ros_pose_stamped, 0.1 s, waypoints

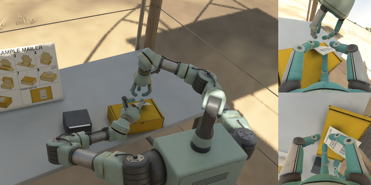R 638 -82 150, 17 -5 -98, -94 29 -18, 28, tips 0 -22 147, 19 11 146, -19 11 147. L 559 -38 155, 71 -70 -9, -37 -48 80, 32, tips 0 24 146, 21 -12 147, -21 -11 146. Base. Camera -630 634 1291, 69 -39 -62, -40 -91 12
right_pose: {position: {x: 0.6381, y: -0.0820, z: 0.1499}, orientation: {x: -0.593, y: 0.800, z: -0.072, w: 0.054}}
right_gripper: {position: 0.0277}
right_thumb: {thumb_x: 0.0000, thumb_y: -0.0215, thumb_z: 0.1466}
right_index: {index_x: 0.0191, index_y: 0.0109, index_z: 0.1465}
right_middle: {middle_x: -0.0190, middle_y: 0.0112, middle_z: 0.1469}
left_pose: {position: {x: 0.5592, y: -0.0375, z: 0.1545}, orientation: {x: 0.735, y: 0.054, z: 0.445, w: 0.509}}
left_gripper: {position: 0.0319}
left_thumb: {thumb_x: 0.0000, thumb_y: 0.0241, thumb_z: 0.1462}
left_index: {index_x: 0.0210, index_y: -0.0121, index_z: 0.1467}
left_middle: {middle_x: -0.0208, middle_y: -0.0112, middle_z: 0.1461}
base: {forward: 0.0000, left: 0.0000, turn_left: 0.000}

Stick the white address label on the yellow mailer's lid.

right_pose: {position: {x: 0.6353, y: -0.0763, z: 0.1365}, orientation: {x: -0.594, y: 0.800, z: -0.068, w: 0.055}}
right_gripper: {position: 0.0278}
right_thumb: {thumb_x: 0.0000, thumb_y: -0.0217, thumb_z: 0.1466}
right_index: {index_x: 0.0191, index_y: 0.0115, index_z: 0.1465}
right_middle: {middle_x: -0.0195, middle_y: 0.0111, middle_z: 0.1463}
left_pose: {position: {x: 0.5564, y: -0.0376, z: 0.1452}, orientation: {x: 0.745, y: 0.063, z: 0.428, w: 0.507}}
left_gripper: {position: 0.0325}
left_thumb: {thumb_x: 0.0000, thumb_y: 0.0233, thumb_z: 0.1461}
left_index: {index_x: 0.0206, index_y: -0.0117, index_z: 0.1460}
left_middle: {middle_x: -0.0206, middle_y: -0.0118, middle_z: 0.1462}
